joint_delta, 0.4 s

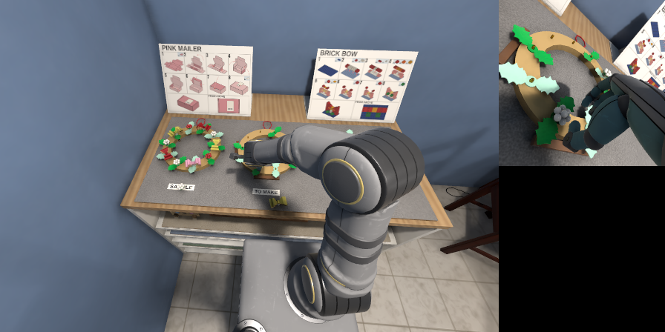R joints -8 15 23 124 -69 37 107, 447 137 910, 0 0 -100, 93 -38 0, 16, tips 14 19 91, 14 59 92, 6 36 62. Torso joints 541. Base. Camera 12 164 1503, 58 3 -81, 6 -100 0

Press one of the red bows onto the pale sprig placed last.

R580423426577559510525497t500503500i501495499m500500500 B500500500
